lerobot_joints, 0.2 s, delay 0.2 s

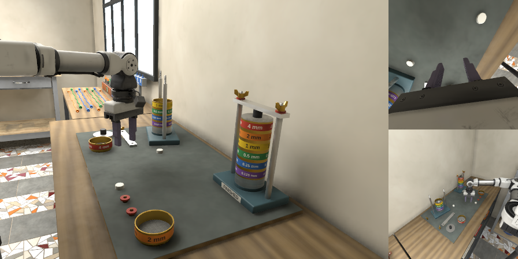R joints 73 100 -90 116 -81 86 -92, 668 -107 971, 0 1 -100, -71 -70 -1, 48. Torso joints 674. Base. Camera 698 -916 1264, 21 93 -30, 98 -20 5
{"j1.pos": 72.5, "j2.pos": 99.5, "j3.pos": -89.8, "j4.pos": 115.7, "j5.pos": -81.1, "j6.pos": 85.6, "j7.pos": -91.7, "grip.pos": 43, "t1.pos": 674.2, "forward.pos": 0.0, "left.pos": 0.0, "turn_left.pos": 0.0}

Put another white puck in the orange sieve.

{"j1.pos": 81.5, "j2.pos": 97.1, "j3.pos": -93.0, "j4.pos": 111.6, "j5.pos": -84.4, "j6.pos": 84.3, "j7.pos": -104.8, "grip.pos": 35, "t1.pos": 674.2, "forward.pos": 0.0, "left.pos": 0.0, "turn_left.pos": 0.0}
